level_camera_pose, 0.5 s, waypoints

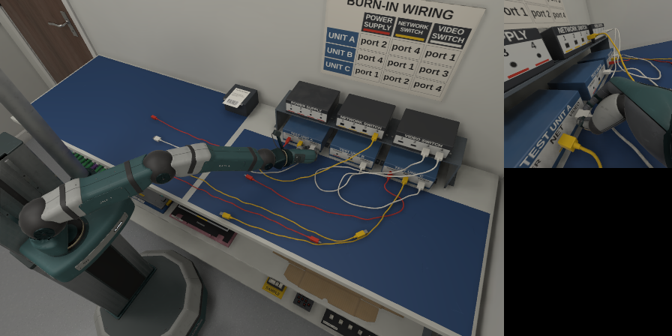R 141 927 806, 36 53 77, 91 0 -42, 6, tips 15 32 124, 16 61 126, 7 45 63. Base. Camera 1819, -8 78 62, 100 10 0
R535732452536553577591500458006t500500500i500500500m500500500 B500500500

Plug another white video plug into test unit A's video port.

R535732453535553577591499458000t504526490i505471487
